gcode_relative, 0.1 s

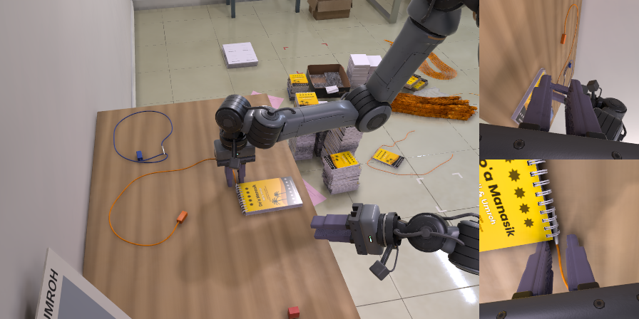R 415 -504 14, 0 0 -100, 85 -53 0, 20. L 455 -204 110, 40 -85 -34, 15 -31 94, 20. Base. Camera 990 135 830, -51 -55 -66, -73 69 -1

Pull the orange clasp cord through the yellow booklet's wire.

T1 G91 G1 X-1.5 Y-2.7 Z2.0
